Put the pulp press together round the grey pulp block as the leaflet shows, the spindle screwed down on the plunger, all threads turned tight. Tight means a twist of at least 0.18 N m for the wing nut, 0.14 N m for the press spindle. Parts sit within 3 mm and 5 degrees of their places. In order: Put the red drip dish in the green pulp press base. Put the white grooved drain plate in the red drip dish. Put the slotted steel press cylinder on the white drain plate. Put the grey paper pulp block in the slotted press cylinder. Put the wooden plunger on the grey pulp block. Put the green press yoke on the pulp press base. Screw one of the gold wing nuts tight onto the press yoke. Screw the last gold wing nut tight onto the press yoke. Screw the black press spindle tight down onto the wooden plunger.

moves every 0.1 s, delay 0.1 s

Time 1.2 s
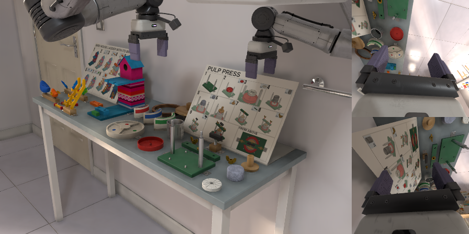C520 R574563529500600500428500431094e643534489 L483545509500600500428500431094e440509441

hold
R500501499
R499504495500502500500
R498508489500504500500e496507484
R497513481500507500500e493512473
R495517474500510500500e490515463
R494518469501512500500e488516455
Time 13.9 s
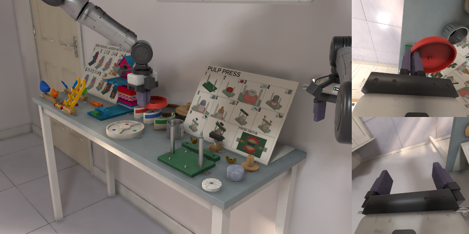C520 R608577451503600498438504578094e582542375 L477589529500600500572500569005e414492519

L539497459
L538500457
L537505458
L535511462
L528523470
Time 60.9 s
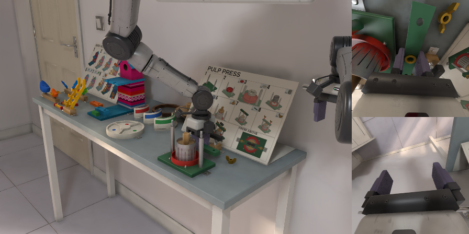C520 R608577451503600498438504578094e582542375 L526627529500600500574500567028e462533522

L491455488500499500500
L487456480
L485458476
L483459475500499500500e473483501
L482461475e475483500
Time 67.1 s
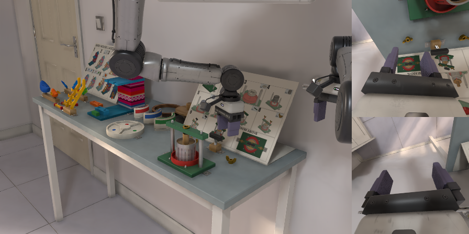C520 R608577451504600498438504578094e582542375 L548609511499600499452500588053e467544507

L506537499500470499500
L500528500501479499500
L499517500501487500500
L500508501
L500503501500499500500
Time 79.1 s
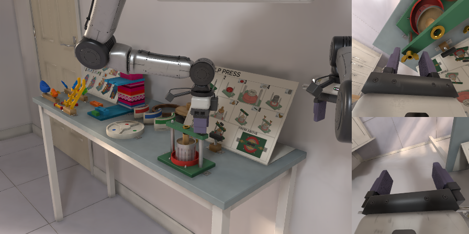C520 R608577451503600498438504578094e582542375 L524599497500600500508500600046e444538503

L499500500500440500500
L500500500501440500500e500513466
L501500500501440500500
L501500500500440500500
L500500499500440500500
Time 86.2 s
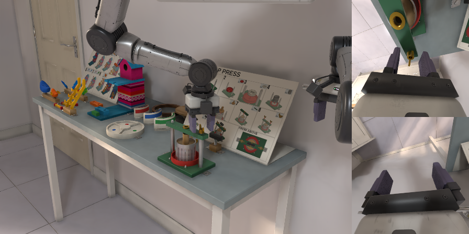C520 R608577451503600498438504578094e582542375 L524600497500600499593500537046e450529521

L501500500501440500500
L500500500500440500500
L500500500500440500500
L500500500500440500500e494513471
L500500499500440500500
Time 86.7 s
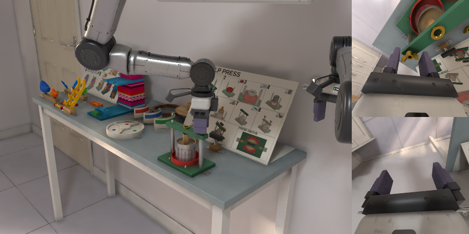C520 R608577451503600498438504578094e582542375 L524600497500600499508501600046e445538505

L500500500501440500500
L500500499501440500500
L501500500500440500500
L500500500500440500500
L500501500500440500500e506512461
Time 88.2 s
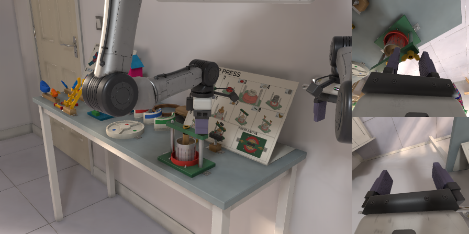C520 R608577451503600498438504578094e582542375 L524600497500600500505500400046e467553439

L501499500500487500500
L500499501
hold
hold
hold
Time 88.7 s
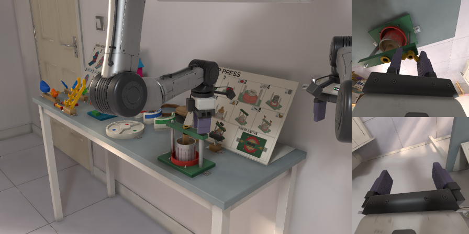C520 R608577451503600498438504578094e582542375 L524600497500600500524500403037e473552433

L500500500500508500500
L500500500500521500500
L501500500501537500500e472503527
L501500500501550500500
L501500500500558500500
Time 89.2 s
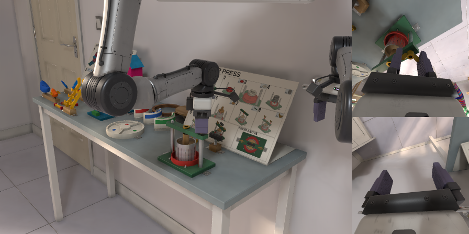C520 R607577451503600498438504578094e582542375 L524600497500600500485500401037e466553439

L501500500500560500500e466497550
L501500500500560499500
L501500500500560500500
L500500500500560500500
L500500500500560500500e484489548
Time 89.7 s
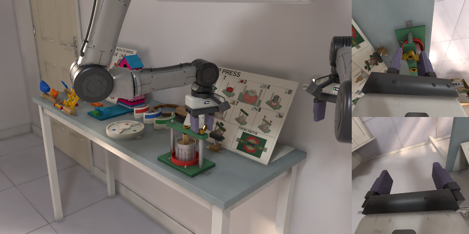C520 R607577451503600498438504578094e582542375 L524600497500600500405500469037e450551464

L500500500500560500500
L500500500500561500500
L500500500500560500500
L500500500500560500500
L500500500500560500500
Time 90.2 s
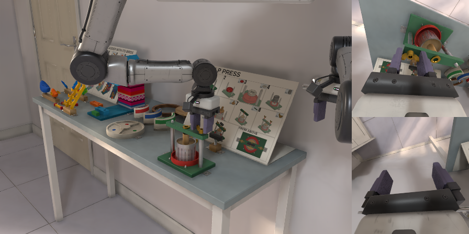C520 R608577451503600498438504578094e582542375 L524600497500600500438500579037e444543491

L500500500500560500500
L499500500500560500500e504484537
L499500500500560500500
L499500500500560500500
L499500500500560500500
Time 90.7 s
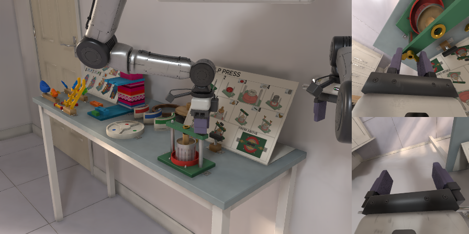C520 R608577451504600498438504578094e582542375 L525600497500600500533500594037e445537506

L499500500500560501500
L499500501500560501500
L500500501500561500500
L500500501500561500500
L500500501500560500500
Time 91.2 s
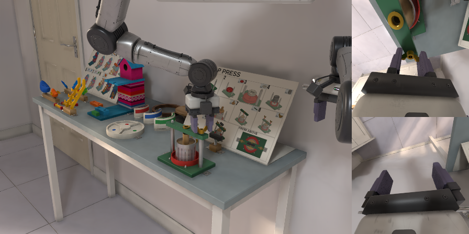C520 R608577451504600498438504578094e582542375 L524600497500600500599500512037e450529521

L500500501501560500500
L500500501501560500500e525480527
L500500501501560500500
L500500501500555500500
L500500501500545500500
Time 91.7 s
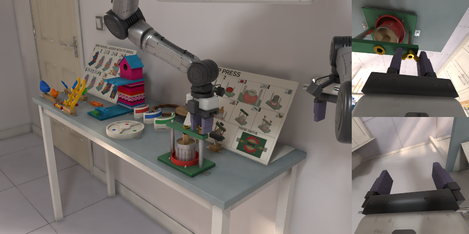C520 R608577451504600498438504578094e582542375 L524600497500600500548500413037e464516537

L500500501501530500500
L500500501501514500500
hold
hold
L499500500500500500500
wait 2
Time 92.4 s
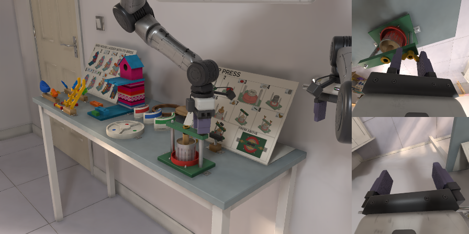C520 R608577451504600498438504578094e582542375 L524600497500600500522500403037e468513540

hold
L499500500500499500510
L499500500500499500509
hold
hold
L503500500500499500500
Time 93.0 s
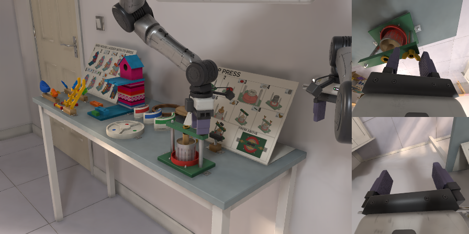C520 R607577451503600498438504578094e582542375 L523600497500600500523500403046e467513540

L502500500500488500500
L502500500500474500500
L501500499500459500500
L501500500501447500500
L499500500501441500500
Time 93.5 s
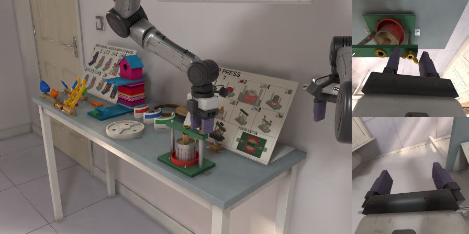C520 R608577451503600498438504578094e582542375 L524600497500600500563500422046e463517537

L499500500500440500500
L500500500500440500500
L500500500500440500500
L500500499501440500500
L500500500501440500500
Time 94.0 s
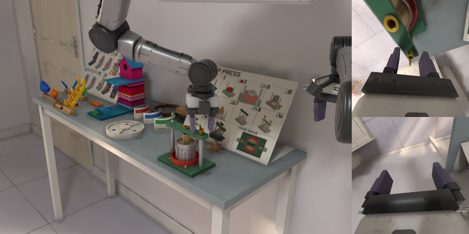C520 R608577451503600498438504578094e582542375 L524600497500600499598500522046e451528523

L501500500500439500500
L501501500500440500500
L500501500501440500500
L500500499501440500500
L500500500500440500500e494513471
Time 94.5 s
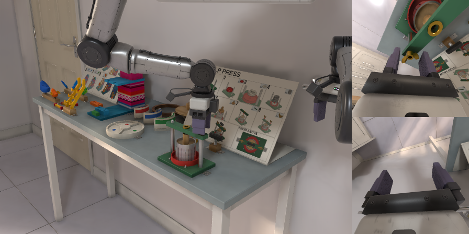C520 R608577451503600498438504578094e582542375 L524600497500600500513500599046e444538504

L500500500500440500500
L500500500500440500500
L500500499500439500500
L501500500501439500500
L501500500501440500500
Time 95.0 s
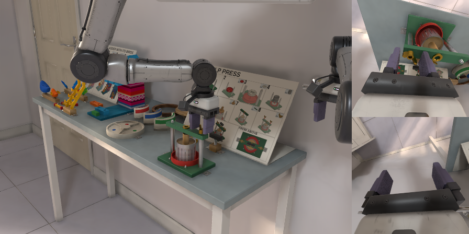C520 R608577451503600498438504578094e582542375 L524600497500600500417500555046e444545485

L500500500500440500500e506512461
L500500500500440500500
L500500500501440500500
L501500499501440500500
L500500500500440500500e522508453
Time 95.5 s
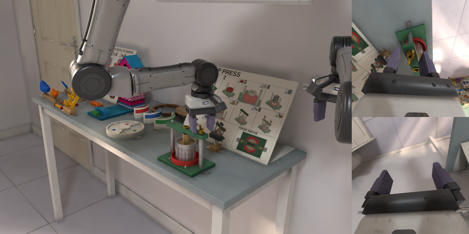C520 R608577451503600498438504578094e582542375 L524600497500600500409500460046e448550467

L501500500500440500500
L500500500500440501500e531503453
L501500499500441501500
L501500500501449500500
L501500500501460500481e528498471
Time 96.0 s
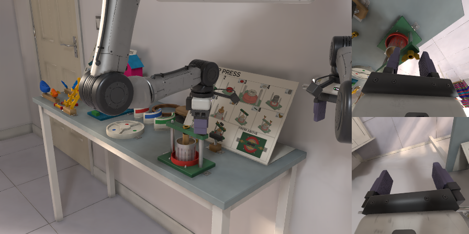C520 R608577451503600498438504578094e582542375 L524600497500600499494499400046e464553442

L500500501501476500500
L500500501501491500500
hold
hold
hold
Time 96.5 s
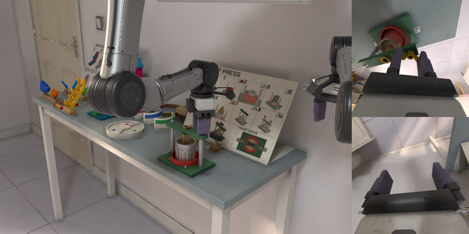C520 R608577451503600498438504578094e582542375 L524600497500600500523500403037e472552434

L501499500500501500500
L501499500500511500500
L501499501500525500500
L501499501500541500500e471503532
L501499500500552500500
L501499500500558500500e465499547
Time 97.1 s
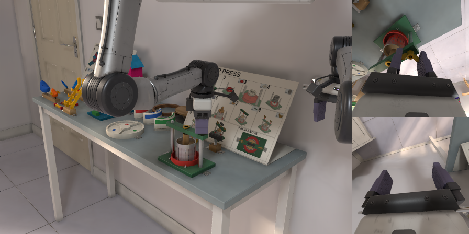C520 R607577451503600498438504578094e582542375 L524600497500600500480500402037e461553445

L501499500500559500500
L501499500500559500500
L501499500500559500500e478492549
L501499499500559500500
L500499499500559500500
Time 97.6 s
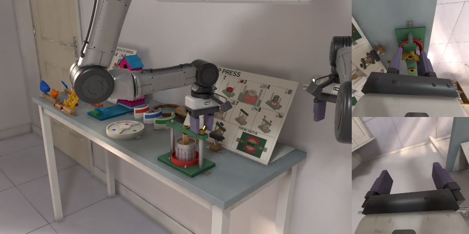C520 R607577451503600498438504578094e582542375 L524600497500600500408500462037e449551465

L500499499500559500500
L500499499500559500500e493487544
L500499499500558500500
L499499499500559500500
L499499499500559500500
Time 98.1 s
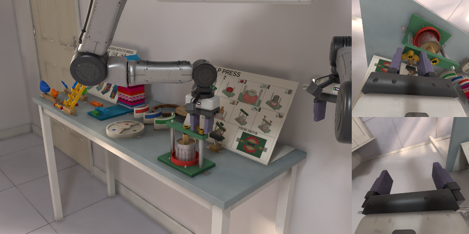C520 R608577451503600498438504578094e582542375 L525600497500600500423500564037e444544488

L499499500500559500500
L499499500500558500500
L499499500500559501500
L499499500500559501500
L499499500500559500500e509483532
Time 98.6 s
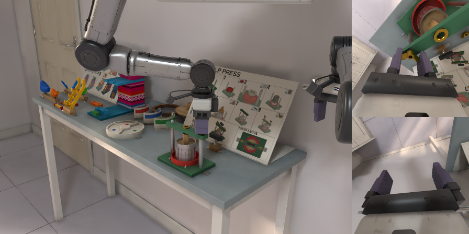C520 R608577451504600498438504578094e582542375 L525600497500600500520500598037e445537505

L499499501500559500500
L499499501500559500500
L499499501500559500500
L499499501500559500500
L500499501501559500500
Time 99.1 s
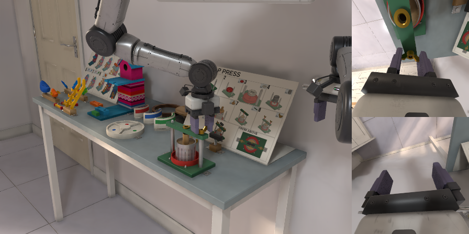C520 R608577451504600498438504578094e582542375 L524600496500600499596500528037e450529521

L500499501501558500500
L500499501500559500500
L500499501500558500500
L500499501500550500500
L500499501500540500500
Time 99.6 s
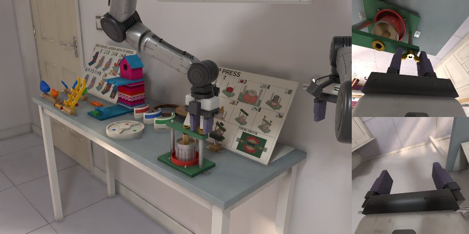C520 R608577451504600498438504578094e582542375 L524600496500600500570500428037e460520534

L501499501500532500500
L501499501500527500500
L501499501500524500500e505497503
L501499501500523500500
L501499501500523500500
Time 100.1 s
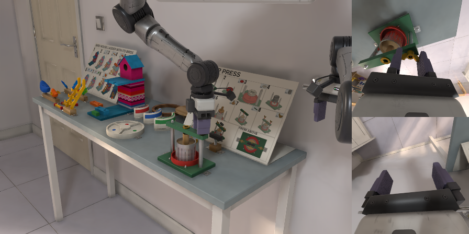C520 R608577451503600498438504578094e582542375 L524600497500600500513500401037e468514540

L501499501500524500500
L501499501500524500500
L501499500500523500500
L501499500500516500500
hold
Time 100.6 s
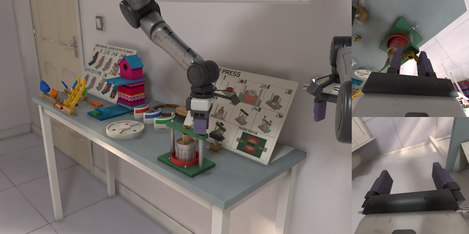C520 R608577451503600498438504578094e582542375 L524600497500600500471500404037e475509544

hold
L501499500500500500510
L501499500500500500509
hold
hold
hold
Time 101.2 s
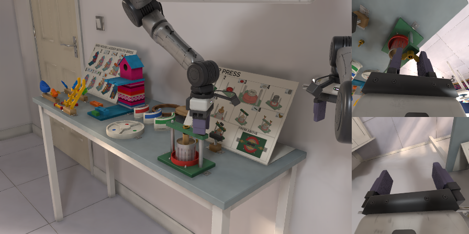C520 R607577451503600498438504578094e582542375 L524600497500600500469500405038e475509544

L500500500
hold
hold
L500497500500488499500
L500495500500474499500
L499496499500462500500
